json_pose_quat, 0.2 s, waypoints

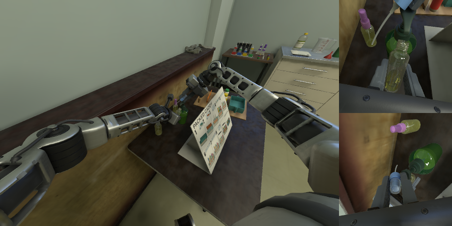R 582 -266 184, 26 59 -76, -31 -70 -65, 20. L 551 -218 91, 43 -62 -65, -86 -50 -9, 29. Base. Head -19 41. Camera 120 -27 527, 71 -25 -66, -33 -95 0
{"right": {"position": [0.582, -0.266, 0.184], "rotation": [0.336, -0.918, 0.196, -0.072], "gripper": 0.020}, "left": {"position": [0.551, -0.218, 0.091], "rotation": [0.171, 0.780, -0.468, 0.379], "gripper": 0.029}, "base": [0.000, 0.000, 0.000], "head": [-0.332, 0.720]}

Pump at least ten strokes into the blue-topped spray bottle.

{"right": {"position": [0.581, -0.268, 0.163], "rotation": [0.337, -0.918, 0.196, -0.072], "gripper": 0.000}, "left": {"position": [0.550, -0.217, 0.090], "gripper": 0.000}, "base": [0.000, 0.000, 0.001]}
